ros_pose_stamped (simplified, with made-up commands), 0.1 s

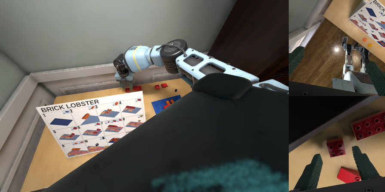R 623 -220 52, -1 0 -100, -65 -76 0, 53. L 371 333 633, 0 0 -100, 0 -100 0, 110. Base. Head -35 54. Camera 150 -42 611, 48 -34 -81, -58 -82 0
right_pose: {position: {x: 0.6234, y: -0.2200, z: 0.0516}, orientation: {x: 0.938, y: -0.347, z: -0.004, w: 0.001}}
right_gripper: {position: 0.0533}
left_pose: {position: {x: 0.3714, y: 0.3326, z: 0.6331}, orientation: {x: 1.000, y: 0.000, z: 0.001, w: 0.000}}
left_gripper: {position: 0.1100}
base: {forward: 0.0000, left: 0.0000, turn_left: 0.000}
head: {pan: -0.613, tilt: 0.942}

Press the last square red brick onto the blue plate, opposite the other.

right_pose: {position: {x: 0.6234, y: -0.2205, z: 0.0516}, orientation: {x: 0.938, y: -0.346, z: -0.002, w: 0.000}}
left_pose: {position: {x: 0.3711, y: 0.3324, z: 0.6332}, orientation: {x: 1.000, y: 0.000, z: 0.001, w: 0.000}}
base: {forward: 0.0001, left: 0.0000, turn_left: 0.000}
